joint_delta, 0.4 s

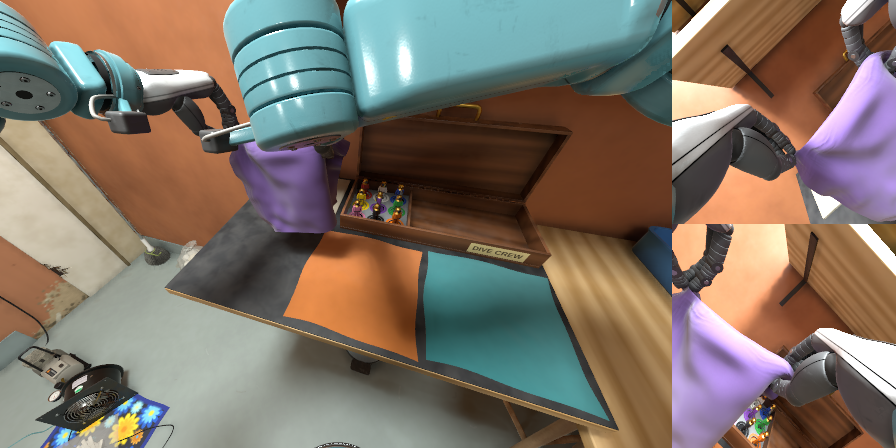R joints 134 10 -95 110 -121 102 -77, 526 -13 271, 45 -12 -88, 87 -14 47, 0, tips 16 41 122, 21 55 125, 4 57 124. L joints 108 56 -71 115 66 -57 41, 579 161 275, 41 -22 -89, -79 39 -46, 0, tips 15 -43 122, 21 -55 125, 5 -53 123. Torso joints 227. Base. Head -3 43. Camera 185 -4 426, 73 -4 -68, -5 -100 0

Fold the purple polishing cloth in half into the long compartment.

R540566455564518472477501t501508497i499492497m500498499 L530440479524453450606501t501494497i499507497m500500500 B500500500 E500499
